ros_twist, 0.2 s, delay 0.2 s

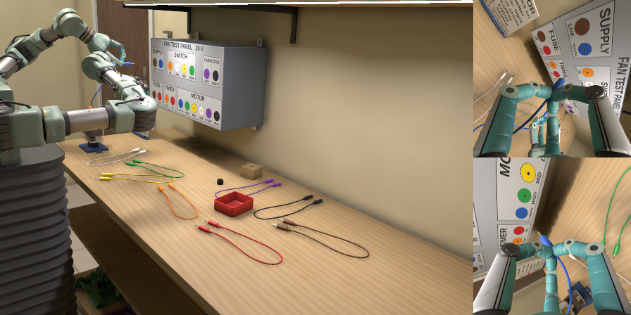R 563 51 233, 77 13 -63, -64 16 -75, 1, tips 0 -6 130, 9 4 133, -9 4 133. L 564 238 363, 77 -13 -63, 64 16 75, 1, tips 0 6 129, 9 -4 133, -9 -4 132. Base. Camera -97 -1324 533, 60 74 -31, 79 -62 5

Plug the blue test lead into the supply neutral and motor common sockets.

right_twist: {linear: {x: 0.157, y: 0.018, z: -0.010}, angular: {x: 0.00, y: 0.00, z: 0.00}}
right_gripper: {position: 0.000}
right_thumb: {thumb_x: 0.000, thumb_y: 0.008, thumb_z: -0.002}
right_index: {index_x: -0.008, index_y: -0.007, index_z: -0.007}
right_middle: {middle_x: 0.008, middle_y: -0.007, middle_z: -0.007}
left_twist: {linear: {x: 0.151, y: 0.002, z: 0.000}, angular: {x: 0.00, y: 0.01, z: 0.02}}
left_gripper: {position: 0.000}
left_thumb: {thumb_x: 0.000, thumb_y: 0.000, thumb_z: 0.000}
left_index: {index_x: 0.000, index_y: 0.000, index_z: 0.000}
left_middle: {middle_x: 0.000, middle_y: 0.000, middle_z: 0.000}
cmd_vel: {linear: {x: 0.000, y: 0.000}, angular: {z: 0.00}}
